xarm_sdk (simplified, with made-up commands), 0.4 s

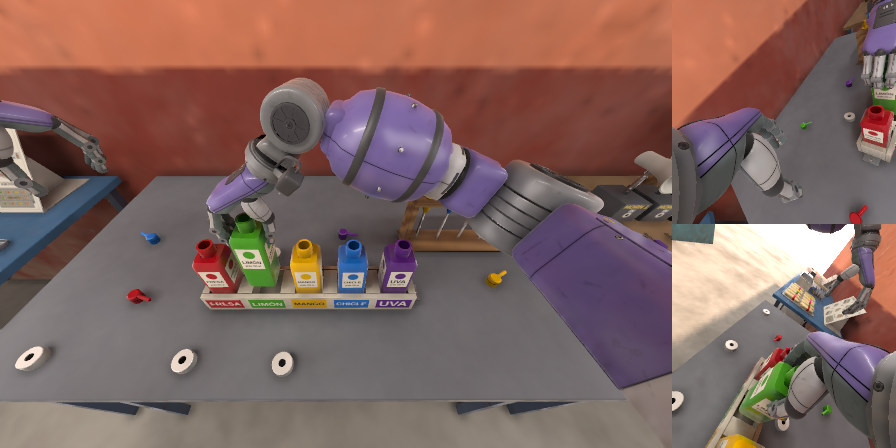R 431 148 202, -1 0 -100, 1 100 0, 49, tips 15 14 125, 21 78 126, 4 78 126, -13 79 121. L 491 437 287, 0 0 -100, -86 50 0, 65, tips 15 -7 125, 21 -86 126, 4 -87 126, -12 -86 121. Base. Head 0 45. Camera 176 0 490, 71 0 -71, 0 -100 0
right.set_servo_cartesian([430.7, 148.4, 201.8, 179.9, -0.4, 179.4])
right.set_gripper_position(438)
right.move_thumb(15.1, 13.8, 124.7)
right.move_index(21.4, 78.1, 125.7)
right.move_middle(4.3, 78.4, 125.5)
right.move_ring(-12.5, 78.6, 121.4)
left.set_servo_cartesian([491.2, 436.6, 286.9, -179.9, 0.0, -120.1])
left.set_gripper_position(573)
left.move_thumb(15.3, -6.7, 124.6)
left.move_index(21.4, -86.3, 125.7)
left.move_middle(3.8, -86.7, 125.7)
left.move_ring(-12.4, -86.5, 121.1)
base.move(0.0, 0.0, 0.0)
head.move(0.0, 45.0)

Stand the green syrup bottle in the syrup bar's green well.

right.set_servo_cartesian([430.4, 147.4, 190.0, 180.1, -0.4, 179.9])
right.set_gripper_position(301)
right.move_thumb(15.5, 41.0, 119.5)
right.move_index(21.0, 63.5, 123.5)
right.move_middle(4.4, 69.2, 123.4)
right.move_ring(-11.9, 75.6, 121.3)
left.set_servo_cartesian([490.8, 436.6, 286.9, -179.9, 0.0, -120.1])
left.set_gripper_position(575)
left.move_index(21.4, -87.0, 125.7)
left.move_middle(3.8, -87.2, 125.7)
left.move_ring(-12.4, -86.7, 121.2)
base.move(-0.2, 0.0, 0.0)
